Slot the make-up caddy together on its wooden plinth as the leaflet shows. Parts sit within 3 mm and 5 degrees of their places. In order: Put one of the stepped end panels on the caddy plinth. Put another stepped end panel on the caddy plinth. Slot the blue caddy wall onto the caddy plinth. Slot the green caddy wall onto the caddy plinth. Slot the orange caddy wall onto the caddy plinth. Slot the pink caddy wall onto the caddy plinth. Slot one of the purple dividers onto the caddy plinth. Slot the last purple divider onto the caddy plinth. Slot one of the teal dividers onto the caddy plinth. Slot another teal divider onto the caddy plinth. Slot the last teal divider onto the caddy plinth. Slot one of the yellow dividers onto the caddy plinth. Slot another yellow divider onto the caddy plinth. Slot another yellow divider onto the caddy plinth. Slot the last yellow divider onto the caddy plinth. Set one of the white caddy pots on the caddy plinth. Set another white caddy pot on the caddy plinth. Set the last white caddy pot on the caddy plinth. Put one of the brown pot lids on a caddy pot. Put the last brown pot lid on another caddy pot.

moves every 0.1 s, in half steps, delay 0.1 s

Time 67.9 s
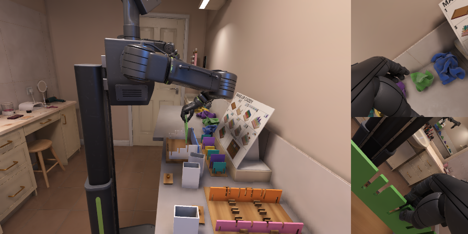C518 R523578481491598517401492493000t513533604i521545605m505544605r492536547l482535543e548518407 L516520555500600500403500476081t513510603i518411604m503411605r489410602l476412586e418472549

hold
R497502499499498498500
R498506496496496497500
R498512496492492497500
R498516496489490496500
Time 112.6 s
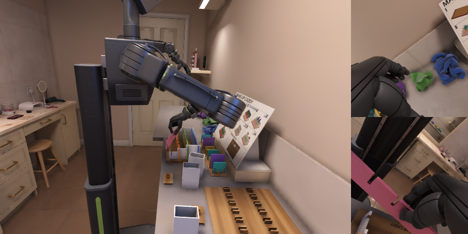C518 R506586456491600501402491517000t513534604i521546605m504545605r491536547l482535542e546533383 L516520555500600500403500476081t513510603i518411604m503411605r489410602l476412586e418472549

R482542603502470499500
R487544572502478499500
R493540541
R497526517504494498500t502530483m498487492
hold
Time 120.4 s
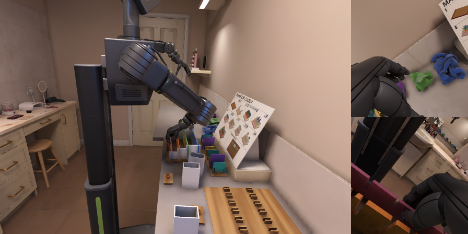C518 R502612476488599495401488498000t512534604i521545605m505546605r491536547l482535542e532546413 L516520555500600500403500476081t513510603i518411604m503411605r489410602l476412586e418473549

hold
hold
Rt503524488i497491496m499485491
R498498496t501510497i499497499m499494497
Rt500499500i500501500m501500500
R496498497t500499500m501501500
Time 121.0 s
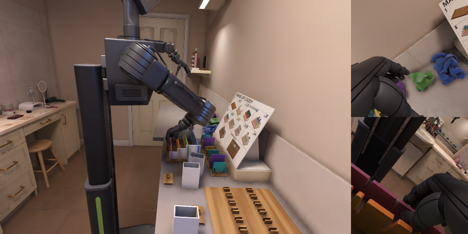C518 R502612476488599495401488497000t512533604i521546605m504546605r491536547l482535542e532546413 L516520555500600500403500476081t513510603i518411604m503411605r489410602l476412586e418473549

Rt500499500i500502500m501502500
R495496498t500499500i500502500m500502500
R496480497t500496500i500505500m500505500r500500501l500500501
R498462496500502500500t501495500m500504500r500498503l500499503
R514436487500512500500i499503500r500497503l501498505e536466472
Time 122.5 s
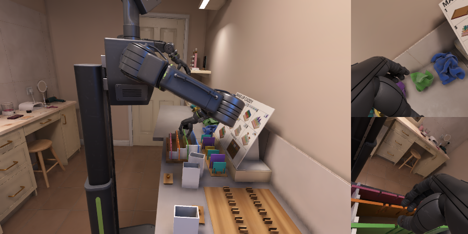C518 R523592460489599503415489552014t513526604i520552605m506552605r492534555l482533550e546533375 L516520555500600500403500476081t513510603i518411604m503411605r489410602l476412586e418472549

R562496449501548497500
R562498449499550498500
R560502450499548498500
R560504450501548497500e484484432
R562506449501548497500e482486438
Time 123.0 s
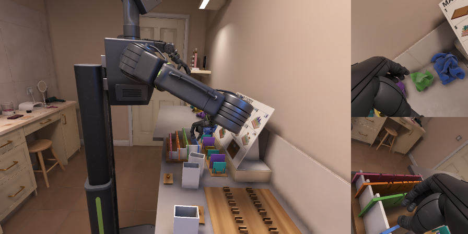C518 R536591451492599506436490576014t513526604i520552605m506552605r492534555l482533550e544531362 L516520555500600500403500476081t513510603i518411604m503411605r489410602l476412586e418472549

R562506449501550497500e482484442
R562510449499550498500
R560514450499548498500
R561518452499548498500
R556522454501544497500
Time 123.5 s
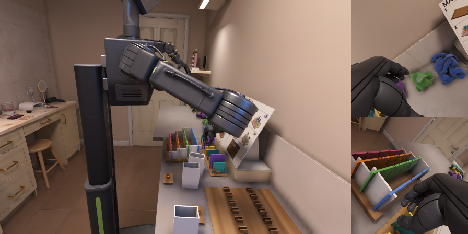C518 R549593441496600508467491594014t513526604i520552605m506552605r492534555l482533550e540528349 L516520555500600500403500476081t513510603i518411604m503411605r489410602l476412586e418472549

R551524458501540497500
R538526469499530498500
R525526477499522498500
R512520488
hold
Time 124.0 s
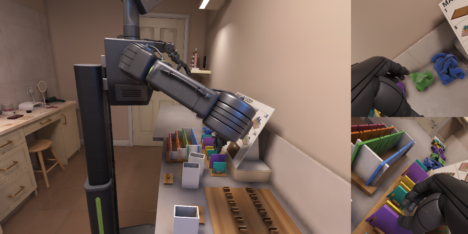C518 R560598433499600509494491599014t513526604i520552605m506552605r492534555l482533550e536529344 L516520555500600500403500476081t513510603i518411604m503411605r489410602l476412586e418472549

hold
hold
R498514501
R498526501500502500500
R498534501
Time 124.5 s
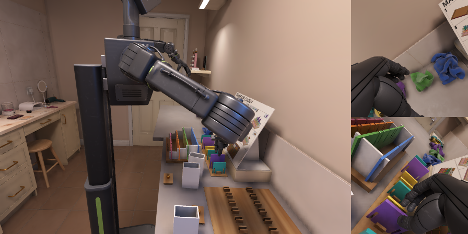C518 R561601433500600509496491600014t513526604i520552605m506552605r492534555l482533550e536529344 L516520555500600500403500476081t513510603i518411604m503411605r489410602l476412586e418472549

R497530499t500502500i500497500m500497500
R499522498t500505500i500495500m500495500
Ri500495500m500495500
Rt500504500i500494500m500495500
Rt500504500i500494500m500495500
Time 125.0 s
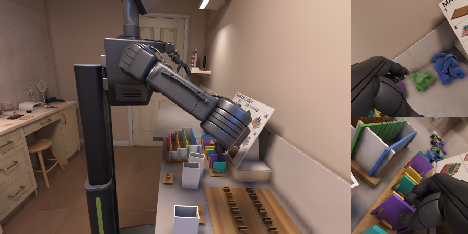C518 R561606433500600509497491600005t513530604i520547606m506547605r492534555l482533550e535532346 L516520555500600500403500476081t513510603i518411604m503411605r489410602l476412586e418472549

R497500499t500501500i500496500m500498500
Rt501513495i498494497m499495497r500500499l500500499
Rt503525488i497489494m499490493r500500497l500500498
R499498498t504532482i496485492m498486491l501500498
R498484496i496485492r500500498l501500498e505486497
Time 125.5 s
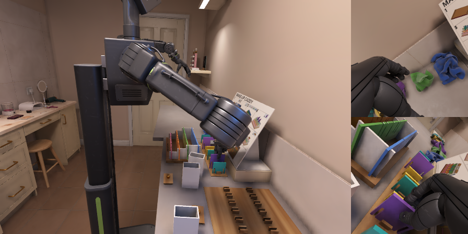C518 R561606433500600509497491600000t513533604i520544605m507545605r492534553l482533549e535533346 L516520555500600500403500476081t513510603i518411604m503411605r489410602l476412586e418472549

R496466497t504530483i495484492m497484491r500500498l501500498
R496442500r500500498
R493422503i495484492r500500498l500500498
R484404514
R470394530500498500500t505530483r500500498l500500498
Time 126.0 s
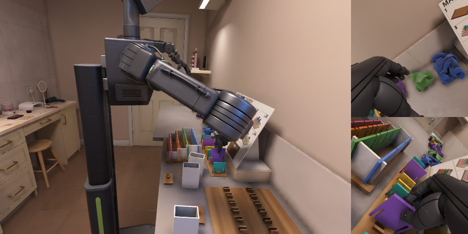C518 R560596433500600509497491600000t512533604i520544605m504545605r492534550l483533546e536528344 L516520555500600500403500476081t513510603i518411604m503411605r489410602l476412586e418472549

R453396551
R436406567
R424424579500498500500t506530483r500501499l500501499e534478544
R419442586e536490558
R413460593501498502500
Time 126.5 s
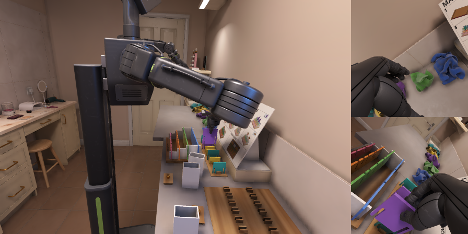C518 R549577446501600508496492600000t512533604i519545605m504545605r492534548l482533544e540521346 L516520555500600500403500476081t513510603i518411604m503411605r489410602l476412586e418472549

R412478596501498502500
R417498587t505530483i497483491r499501499l500501499
R427516576503498501500
R449528550
R469532528
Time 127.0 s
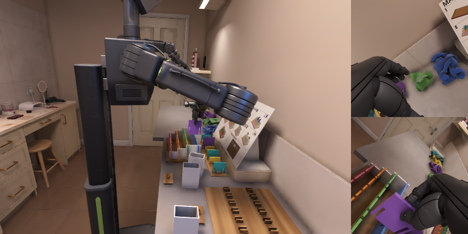C518 R531576466499600508494492599000t512533604i519545605m504545605r491535547l482535543e546527366 L516520555500600500403500476081t513510603i518411604m503411605r489410602l476412586e418472549

R485522509
R494512501
hold
hold
hold
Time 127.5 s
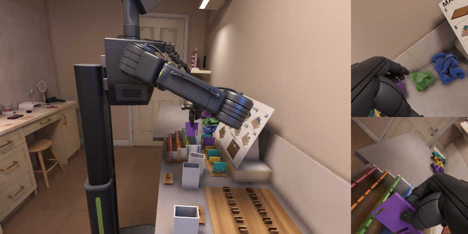C518 R529579468499600509494491599000t512533604i519545605m504545605r491535547l482535543e546530367 L516520555500600500403500476081t513510603i518411604m503411605r489410602l476412586e418472549

hold
R499500498502498499500
R499502498
R499504498504498498500
R499504498504496498500
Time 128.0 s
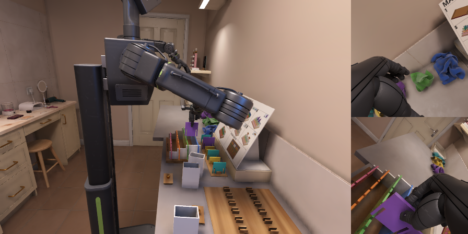C518 R530579468499600510493490599000t512533604i519545605m504545605r491535547l482535543e546530367 L516520555500600500403500476081t513510603i518411604m503411605r489410602l476412586e418472549

R497506499
R497508499504496498500
R496510497
R498512496
R498512496
